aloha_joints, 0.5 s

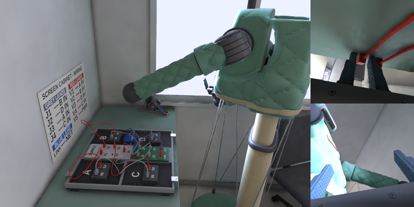R joints -45 29 -11 131 -8 76 58, 244 -190 1178, 20 47 86, 98 -15 -14, 110. L joints 61 15 -99 78 112 -75 75, 579 -129 876, -68 -25 -69, 35 -94 -1, 21. Torso joints 933. Base. Camera -108 1272 1664, 44 -80 -41, -88 -48 1
[1.059, 0.262, -1.735, 1.366, 1.962, -1.313, 1.311, 0.19, -0.781, 0.499, -0.190, 2.285, -0.146, 1.333, 1.011, 1.00, 0.933, 0.000, 0.000, 0.000]

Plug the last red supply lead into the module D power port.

[1.059, 0.265, -1.735, 1.370, 1.961, -1.313, 1.312, 0.00, -0.781, 0.499, -0.190, 2.285, -0.146, 1.332, 1.011, 1.00, 0.933, 0.000, 0.000, 0.000]
